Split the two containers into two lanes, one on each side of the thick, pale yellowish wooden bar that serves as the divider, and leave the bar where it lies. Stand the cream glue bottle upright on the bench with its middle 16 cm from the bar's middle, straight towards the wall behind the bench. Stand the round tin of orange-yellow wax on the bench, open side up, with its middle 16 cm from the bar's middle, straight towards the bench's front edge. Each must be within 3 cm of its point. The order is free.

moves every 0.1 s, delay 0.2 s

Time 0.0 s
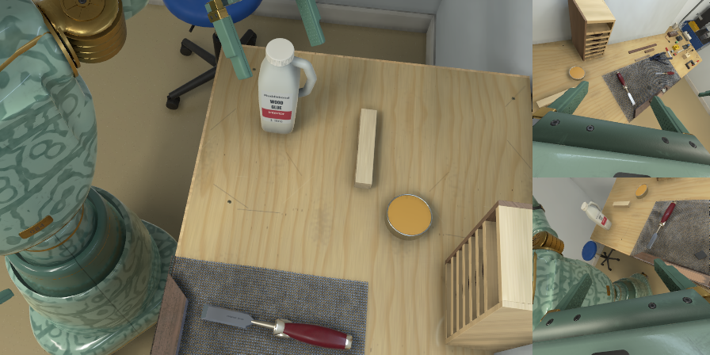C564 R436661280542564565552541425110e352665244 L505645362535564432425476439110e476650459

hold
L504503503499500500500
L510508507498501500500
L518513513497502500500
R499499501 L526519517496502500500
L529521519495502500500
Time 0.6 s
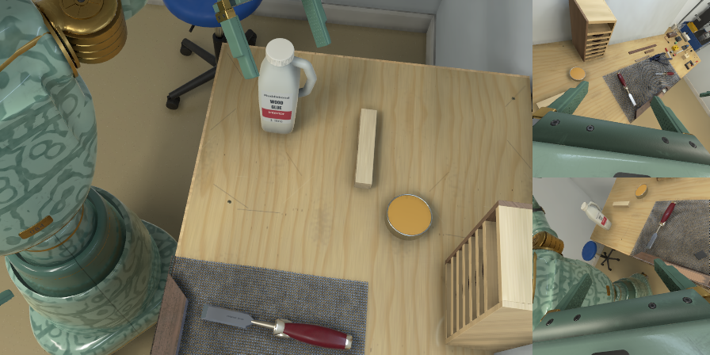C564 R436661279542564565552541425110e352665244 L508648363534563430424475440110e474651460

L526521518496502500500
L520516515497501500500
L514511510498501500500
L507506505
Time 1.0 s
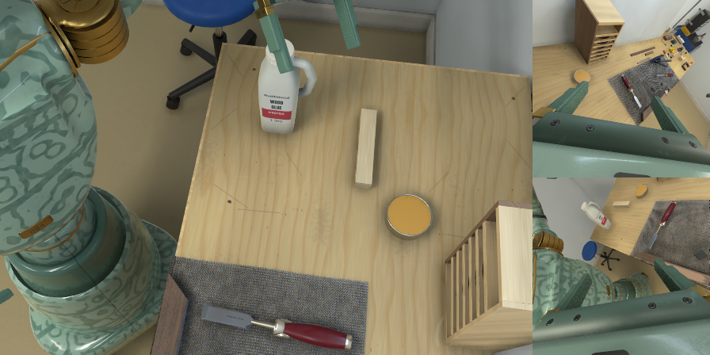C564 R436661280542564565552541425110e351665244 L519657371532559425422471444110e466657465

hold
L500500501
hold
hold
hold
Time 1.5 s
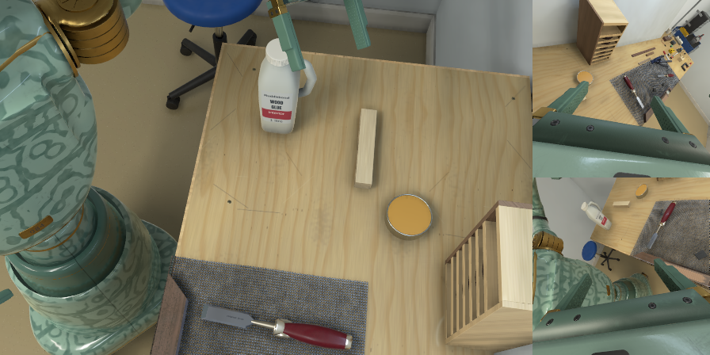C564 R436661279542564565552541425110e351665244 L522659373531558424422470445110e465659466

hold
L499499500
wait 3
R500499500
R500498500
R500495501e499494501 Le499500501
R499493501e498490501 L499500500e499497502
R499491501e497488502 Le498494503
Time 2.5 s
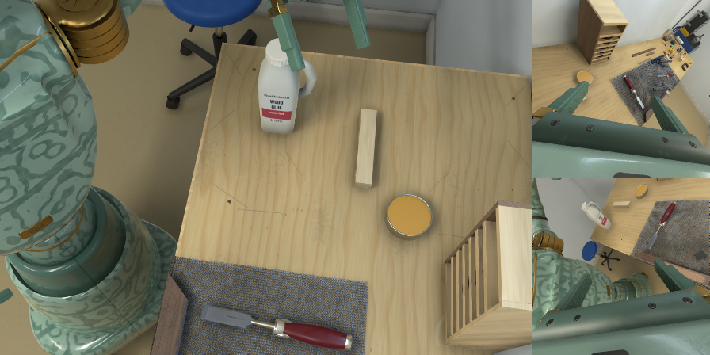C564 R436661279542564565552541425110e352665244 L522659373531558425422471445110e465659466

R499490500e498488502 Le497493503
R500488500e498486503 Le497491503
R500487500e498485503 L500501500e497490504
R499485501e498482504 L500500500e496488504
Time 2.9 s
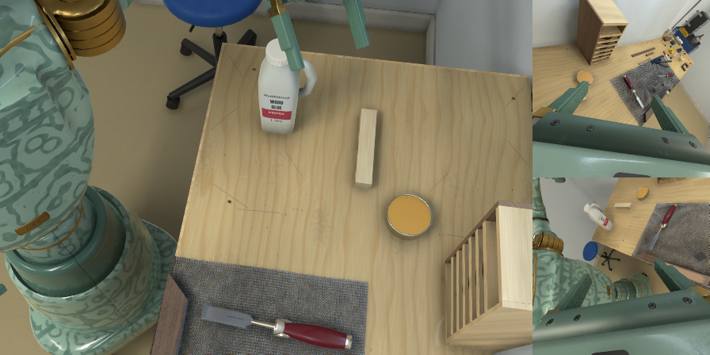C564 R436657280542564565552541425110e351660245 L522659373531558424422471445110e464657467

R499484501e498481504 Le496487504
R500482500e498479504 Le496485504
R500481500e499478504 Le496484504
R500480500e499478504 L500500500500500500500e496484504
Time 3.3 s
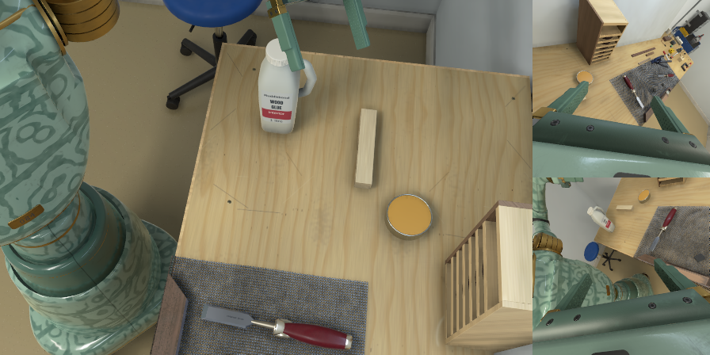C564 R436650280542564565552541425110e350653247 L522659373531558424422470445110e463652468

R499478500e499478504 Le497485504
R499477500e499476504 Le497483504
R500477500e499476504 Le497482504
R500477500e500476504 Le497482503
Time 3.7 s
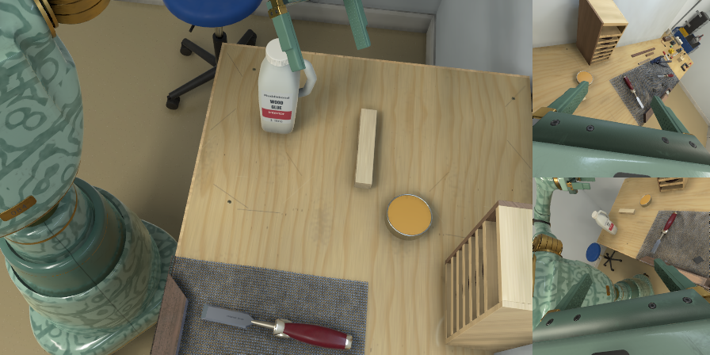C564 R436641280542564565552541425110e350643248 L522659373531557424422470445110e462645470

R500480500e499479503 Le498485503
R500483500e499481503 Le499485502
R500481500e499480503 Le499485503
R499480500e499478503 Le499482502
